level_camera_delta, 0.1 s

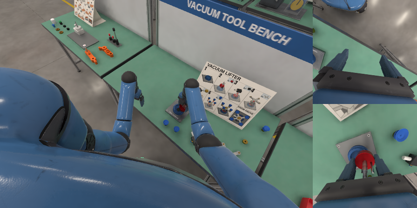R 183 765 440, -1 100 -1, 62 0 -79, 55. L -139 731 460, 0 100 0, -92 0 39, 94. Base. Camera 851, 0 86 52, 100 0 0

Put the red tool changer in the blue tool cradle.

R486505510501470500490 L500500500 B500500500
